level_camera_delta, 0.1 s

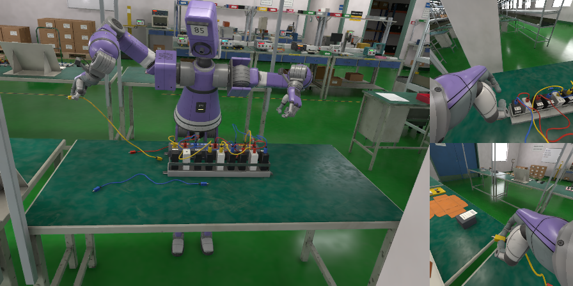R -543 397 1230, -41 88 -25, -52 0 86, 2, tips 18 34 106, 18 57 108, 7 45 63, -10 43 56. L 317 430 1304, -45 89 -8, -24 -4 97, 9, tips 18 -30 106, 17 -65 108, 6 -43 74, -10 -40 66. Base. Camera 692, 3 40 91, 100 -7 0

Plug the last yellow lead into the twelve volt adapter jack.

R499473497500492500498t500506497i501493496m500500500r500500500 L500500500500500500501t500500500i500500500m500500500r500500500 B500500500
